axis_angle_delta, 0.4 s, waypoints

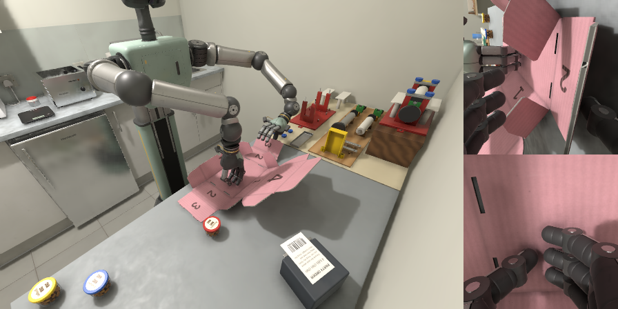R 572 -63 21, 0 -4 -100, 3 100 -4, 5, tips 0 -12 145, 23 10 146, 0 10 146, -23 10 146. L 558 195 68, -1 -90 -44, 1 44 -90, 71, tips 0 47 145, 23 -42 146, 0 -42 146, -23 -42 146. Base. Camera 1010 -503 613, -56 58 -59, 74 68 -4

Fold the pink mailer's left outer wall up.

right position: -0.2 0.0 -1.4; rotation: -0.89 0.14 0.44 0.5; gripper: 1.5; thumb: 0.0 0.0 0.0; index: 0.0 1.5 0.5; middle: 0.0 1.0 0.4; ring: 0.0 0.7 0.3
left position: 0.1 -2.6 2.1; rotation: -1.00 0.06 0.01 4.8; gripper: 8.2; thumb: 0.0 0.6 0.0; index: 0.0 -0.5 0.0; middle: 0.0 -0.5 0.0; ring: 0.0 -0.5 0.0
base: 0.0 0.0 0.0
